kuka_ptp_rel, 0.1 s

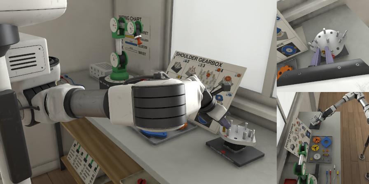R joints 84 103 -100 114 -124 53 70, 781 -273 110, 64 -27 -72, -39 -92 1, 16. Torso joints 581. Base. Camera -10 -605 538, 67 65 -36, 69 -72 0

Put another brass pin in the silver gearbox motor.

PTP_REL {A1 0.28, A2 0.17, A3 0.37, A4 1.35, A5 -0.12, A6 0.43, A7 0.48}
